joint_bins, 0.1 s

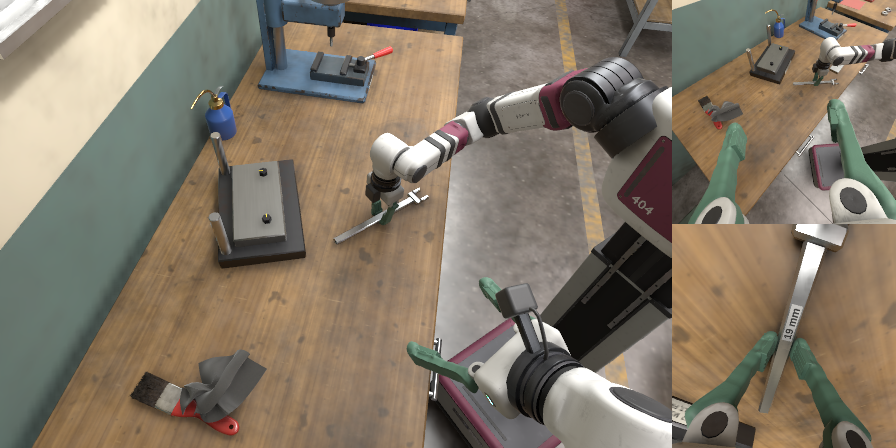R joints -10 46 109 46 -93 9, 297 -453 18, 0 0 -100, -2 100 0, 19. L joints 74 12 54 -107 102 -39, 526 -42 414, -7 -81 -59, -97 -9 23, 100. Torso joints 846. Camera 762 72 900, -32 -51 -80, -84 54 0

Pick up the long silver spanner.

126 137 137 135 126 136 1 128 128 128 128 128 128 255 128
